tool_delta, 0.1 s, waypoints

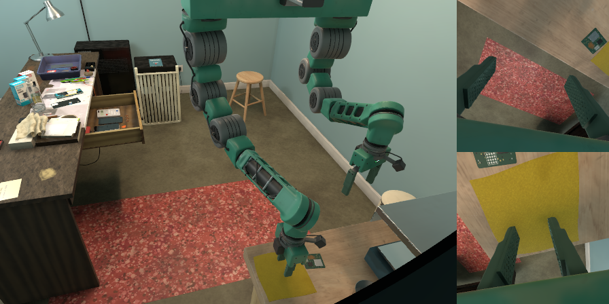R 206 799 513, 0 100 0, 24 0 -97, 42. L 443 628 700, 0 100 0, -86 0 -51, 104. Base. Camera 1058, 3 60 80, 100 -5 0

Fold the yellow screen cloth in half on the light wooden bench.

R503502529500500500500 L499500500500500500500
